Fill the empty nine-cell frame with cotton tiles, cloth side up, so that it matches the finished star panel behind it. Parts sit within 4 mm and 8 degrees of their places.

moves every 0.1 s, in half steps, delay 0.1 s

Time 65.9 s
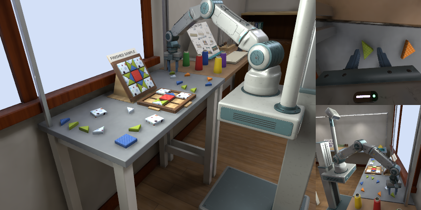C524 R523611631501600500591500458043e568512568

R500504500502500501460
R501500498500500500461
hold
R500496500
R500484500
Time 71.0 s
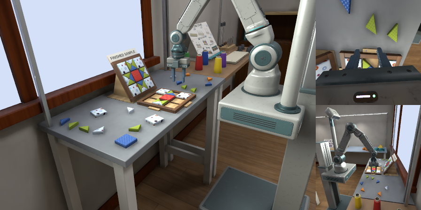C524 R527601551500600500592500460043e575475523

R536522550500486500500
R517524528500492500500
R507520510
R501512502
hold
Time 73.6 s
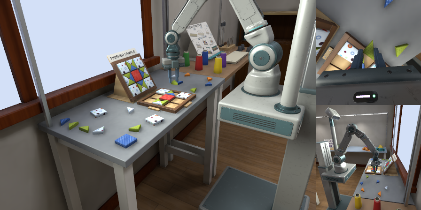C524 R516601545501600500596499530027e574477528

R425504435499422502500
R434506441499430502500
R444510450500442500500
R460516466500460500500
R477518479500476500500
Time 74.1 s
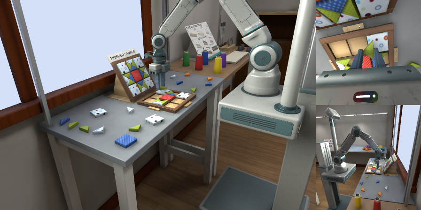C524 R499602531501600500561500579027e564483529

R492516491499488502500
R496510499
hold
R500502500
hold
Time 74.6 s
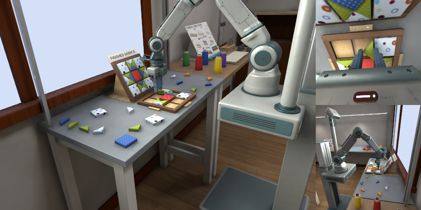C524 R497605529500600500555500584027e561486529

hold
R500504500500500500504
R501510498
R501516498
R500516500
R500510500
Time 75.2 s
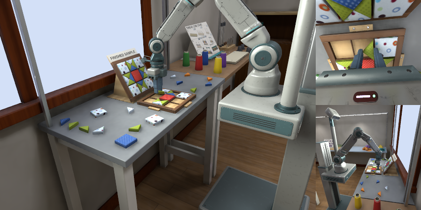C524 R497607529500600500555500584027e560487529

R500506500500500500510
R502502501500500500508
R502498501
R501484502500502500500
R507472504500508500500
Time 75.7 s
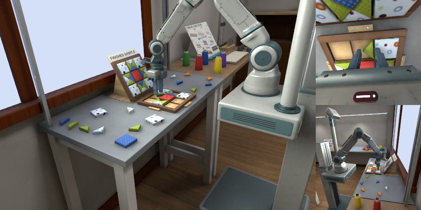C524 R498609529500600500555500583035e559487530

R532464513500526500500
R560466522500548500508
R583474530500566500500
R594486535500576500500e560460486
R599494539501580498500
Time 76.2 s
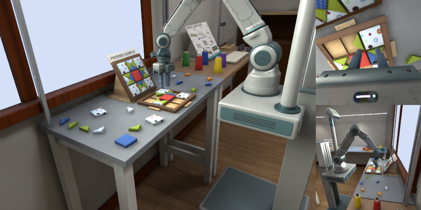C524 R508601533500600500577500563035e569480526

R599498539501580498500
R598500537501580498500
R596504536500578500500
R586508533500570500500
R573514527498560499500
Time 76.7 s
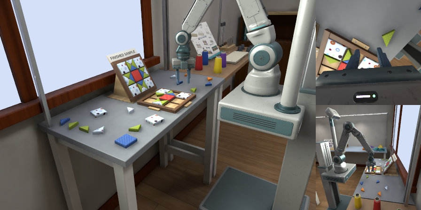C524 R533601542500600500600500498043e582472522

R549520518499542498500
R528522512501524498500
R511518505
R504512501500502500500
hold
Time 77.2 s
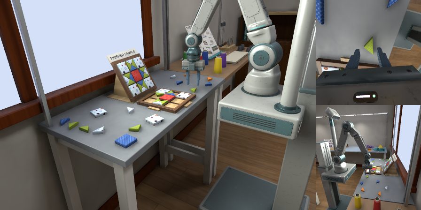C524 R544606546500600500594500466043e583472523

hold
R500500500
hold
R500502500
R500512500502500501500
R500522500
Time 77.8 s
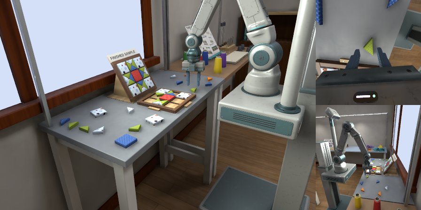C524 R545607546500600500594500466043e583472524

R500528500
R500524500
R500516500
R500508500500502500460
R502504501500502500460
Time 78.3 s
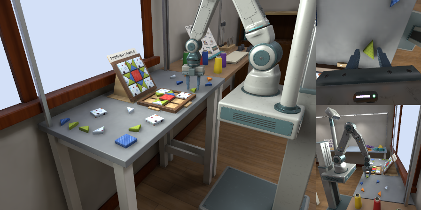C524 R545612546500600500594500465043e578475526

R500502500500500500468
hold
R500498500
R500486500
R497470497500502500500
R478452483500506500500
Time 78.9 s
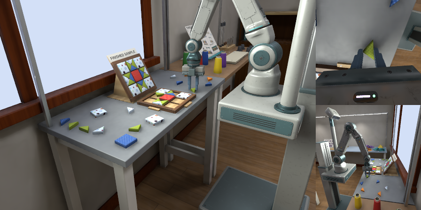C524 R545611546500600500594500465027e579474526

R454442466500512500500
R426456445500518500500
R411478433500524500500
R413500435498524499500
R426510445500520500500e455518491
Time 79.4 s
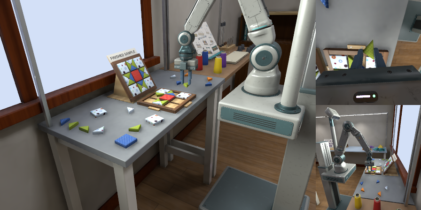C524 R531601537500600501589500454027e579472517

R452518463499512502500e463518498
R475522480499506502500
R490518491
R497510497
hold
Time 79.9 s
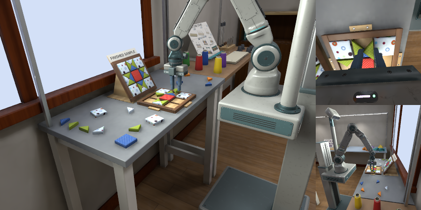C524 R520605528500600500583500445027e570476515

hold
hold
R502504501500502500504
R504508501
R502514499501500498500
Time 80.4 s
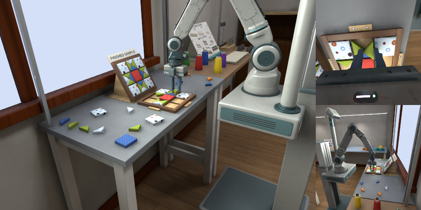C524 R520606528500600500583500444027e570476515

R500516500
R498512501
R497506503
R499504502
R500504500500500500510
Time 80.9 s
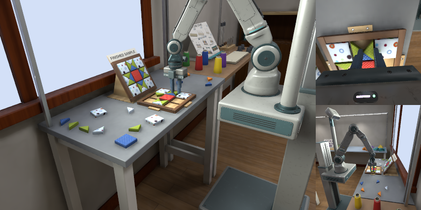C524 R520609528501600500583500445027e567477516

R500502500500500500508
hold
hold
R500498500
R499484498500498500500
R495470490500490500500
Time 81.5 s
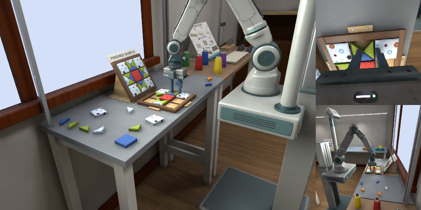C524 R520609528501600500583500445035e567478516

R482464468500468500500
R469468443500444500508
R458478423498426499500
R454486414498418499500
R453494411498414501500
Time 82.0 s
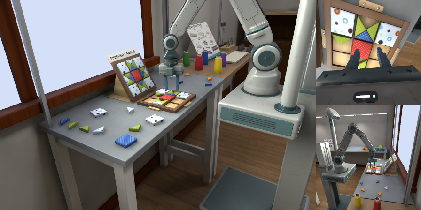C524 R513601516501600500599499484043e570476512

R451498411499414502500
R453500411500414500500
R451500411500414500500e459524497
R453500411498414499500
R453500411498414501500
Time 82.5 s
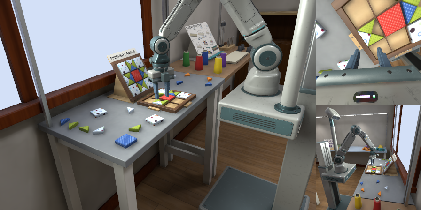C524 R500601493500600501582499557043e561480510

R451500411498414501500
R451500411499414502500
R453500411500414500500
R453502411500414500500
R453502411500414500500
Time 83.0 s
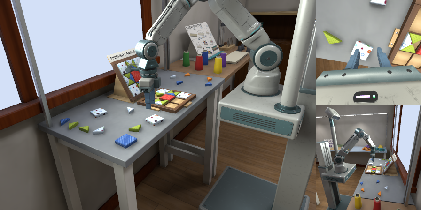C524 R488601470500600500520500598043e550489507

R452504413498416501500
R457508419498422501500e450558479
R462514431499432502500e454558478
R473520450499450502500
R483522466500468500500
